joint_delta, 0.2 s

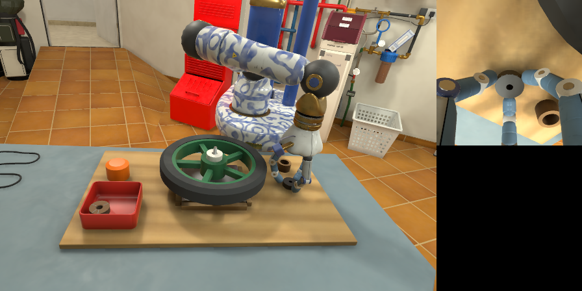R joints 33 71 89 101 -72 85 -135, 505 141 883, 0 -1 -100, -93 -38 0, 35, tips 0 -25 147, 22 13 147, -22 13 147. Torso joints 483. Camera 1090 33 1277, -86 -12 -49, -18 98 9

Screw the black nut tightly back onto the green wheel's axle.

R500502497502497495501481t500505500i495497500m505497500
